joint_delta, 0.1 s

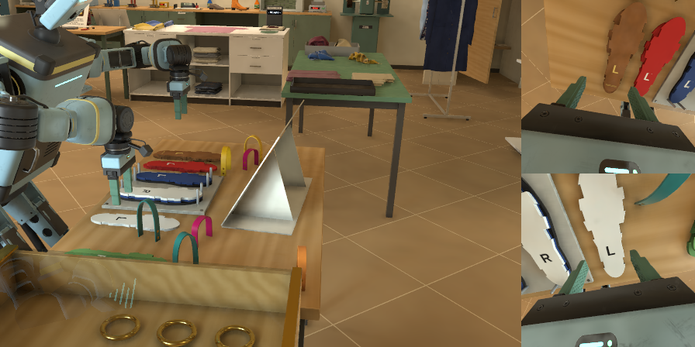R joints 120 53 -105 129 -96 79 -103, 387 -216 79, 1 0 -100, 0 -100 0, 76. L joints 106 74 -73 124 92 -97 51, 400 348 161, 0 0 -100, 1 -100 0, 76. Torso joints 407. Base. Camera 902 -1458 636, -11 93 -35, 99 12 2

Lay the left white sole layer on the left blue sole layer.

R500505499503500503498500 L500500500500500499501500 B500500500
